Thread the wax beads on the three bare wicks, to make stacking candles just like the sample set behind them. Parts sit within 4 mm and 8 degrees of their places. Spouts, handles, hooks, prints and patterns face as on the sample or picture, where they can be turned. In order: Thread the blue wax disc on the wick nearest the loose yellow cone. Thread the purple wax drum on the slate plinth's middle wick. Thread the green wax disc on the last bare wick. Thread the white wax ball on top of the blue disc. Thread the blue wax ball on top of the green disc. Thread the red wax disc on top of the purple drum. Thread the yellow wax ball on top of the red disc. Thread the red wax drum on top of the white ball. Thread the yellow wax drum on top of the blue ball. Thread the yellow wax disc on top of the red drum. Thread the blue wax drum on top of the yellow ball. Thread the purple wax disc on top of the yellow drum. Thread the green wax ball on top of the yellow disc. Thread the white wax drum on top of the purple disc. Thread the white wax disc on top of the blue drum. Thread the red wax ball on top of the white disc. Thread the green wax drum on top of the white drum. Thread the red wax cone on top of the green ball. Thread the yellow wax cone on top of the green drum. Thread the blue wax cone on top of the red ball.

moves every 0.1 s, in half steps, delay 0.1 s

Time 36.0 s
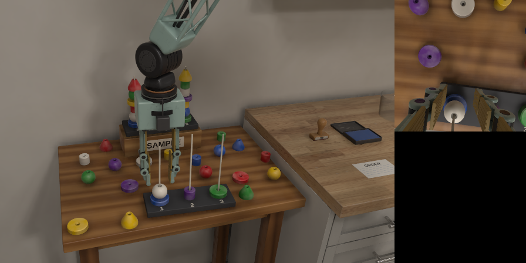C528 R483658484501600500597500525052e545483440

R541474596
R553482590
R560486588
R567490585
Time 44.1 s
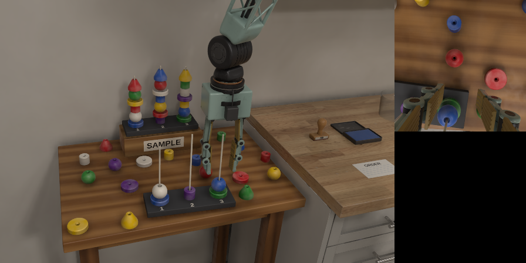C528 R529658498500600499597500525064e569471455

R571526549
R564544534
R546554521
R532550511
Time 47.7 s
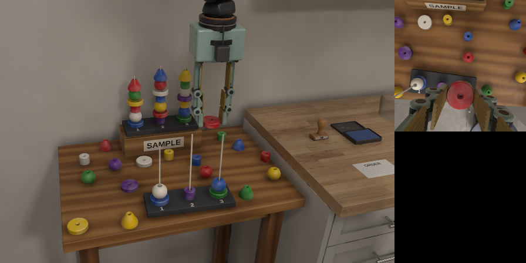C528 R512615484501600501597499524050e575447428

R453502449
R474506471
hold
hold
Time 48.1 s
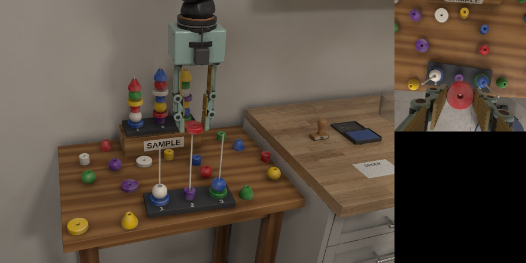C528 R504615475501600501597499525050e571448424

hold
R500508500
R500516500
R500522500
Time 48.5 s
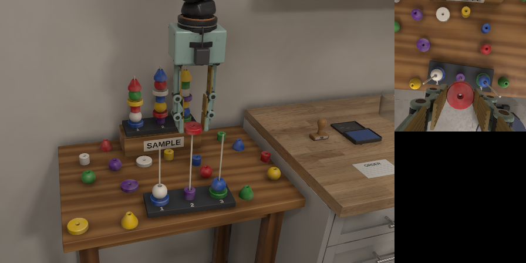C528 R504616475500600500597500525050e571449425

R502526501
R500538500
R500554500
R500572500
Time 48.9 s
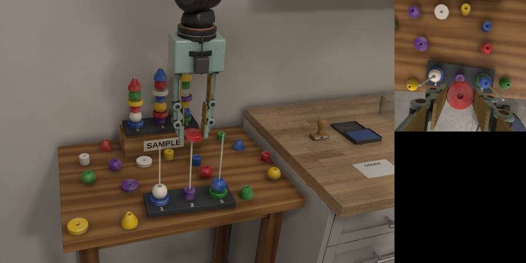C528 R504623475500600500597500525050e567453428

R500584500
R500588500
R500586500
R500586500
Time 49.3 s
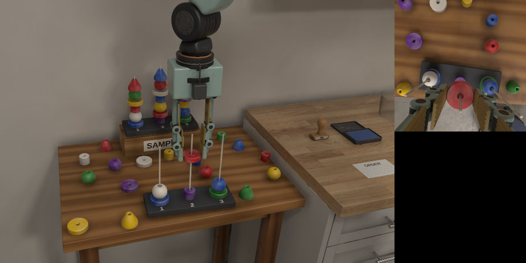C528 R504641475501600499597499525050e559463434

R500586500
R500576500
R500558500
R501536498
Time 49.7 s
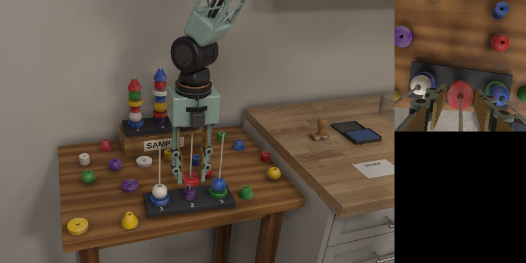C528 R504658475501600500597499525050e552473439

R501520498502500501512
hold
hold
R499500502
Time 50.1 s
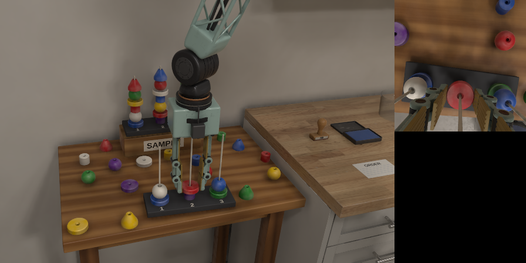C528 R504662475500600500597500525056e551475439

hold
hold
hold
hold
R495488524
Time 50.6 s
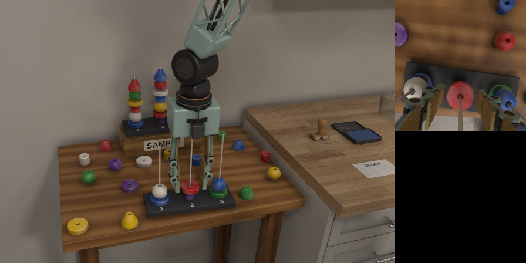C528 R504662475500600500597500525062e551475439

R491472550500502500491
R499460573497508500500
R515456582497514500500
R541458579497522500500
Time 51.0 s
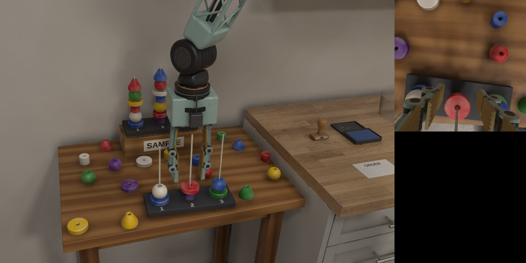C528 R503656486500600499598500521059e557474445

R565466567499528502500
R586476552499530502500
R598484541498530499500
R604492533498530499500
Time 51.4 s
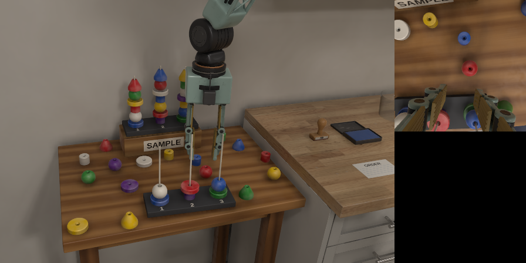C528 R518649500499600497600501501053e570469453

R606500527498530499500
R607506523497530498500
R607514523497530498500
R604524521497530498500
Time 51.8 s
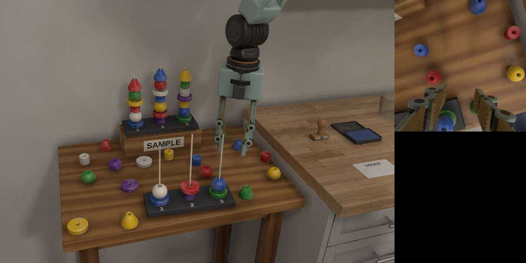C528 R540649506497600495598502479053e583465460

R603532518497530498500
R598544514498526496500
R589552513498520496500
R570550509
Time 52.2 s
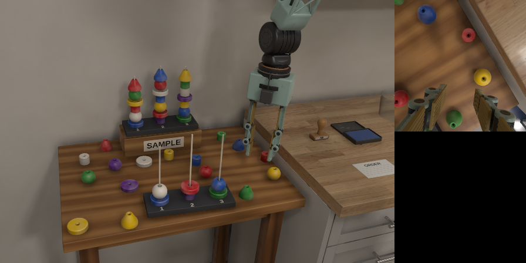C528 R562657509496600494591501459053e593468470

R551540505
R524524500
R507508500
R500498500501500498500
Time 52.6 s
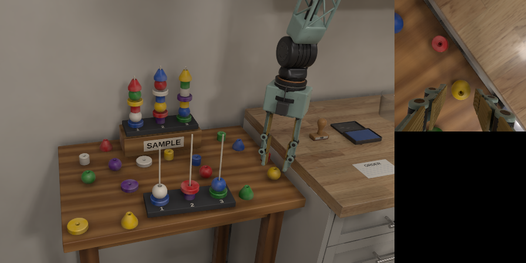C528 R571664510496600493590500457053e596472474

hold
hold
R500528500
R500550500
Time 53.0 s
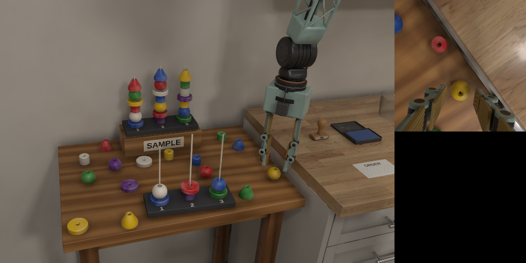C528 R570664511497600494590500457053e595473475

R500548500
R501524498500500500482
R500508500
hold
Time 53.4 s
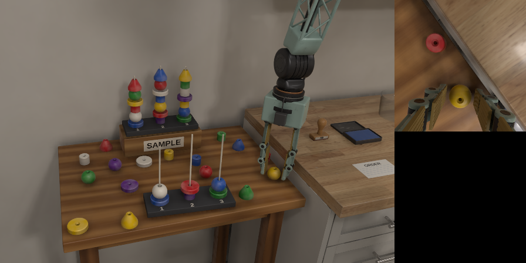C528 R571672510497600493590500457053e593478478

R500502500
hold
hold
R500500500500500500493
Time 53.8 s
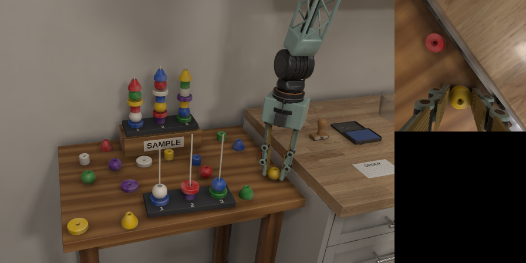C528 R571673510497600493590500457041e593478478

R500500500500500500504
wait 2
R491474499
R482446497500498500500
R469420492500490500500
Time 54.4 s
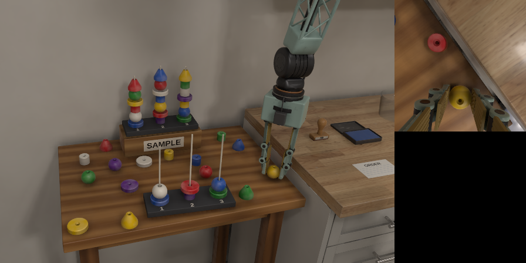C528 R569667510497600494590500457041e594474475

R458412490500484500500
R449406485498480499500
R445408485498476499500
R440414481498474499500
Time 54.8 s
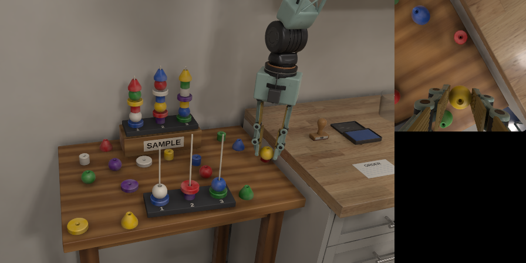C528 R559648507498600494596500470041e592461462

R438418477497474500500
R434420475497476500500
R431424470497476500500
R426430466499476502500
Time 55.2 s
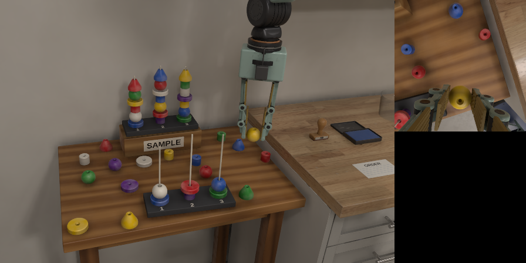C528 R545631502500600494599499488041e589453450

R424436462499474502500
R422444458497474500500
R418452453497476500500
R416460449499476502500
